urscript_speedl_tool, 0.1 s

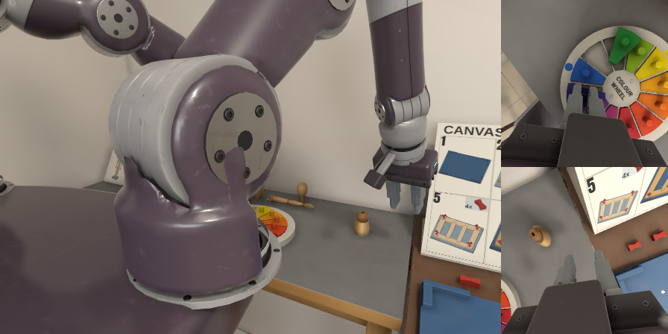R 302 249 555, 30 90 31, 73 -1 -68, 31. L -74 315 674, -20 90 39, 97 11 23, 12. Base. Camera 383, -1 29 96, 100 2 0

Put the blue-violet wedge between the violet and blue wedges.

speedl(in_tool([-0.002, 0.000, 0.003, 0.00, 0.00, 0.00]), a=5) # right
rq_move(170) # right
speedl(in_tool([-0.016, -0.012, 0.033, 0.17, -0.04, -0.34]), a=5) # left
rq_move(255) # left
set_base([0.000, 0.000, 0.00])
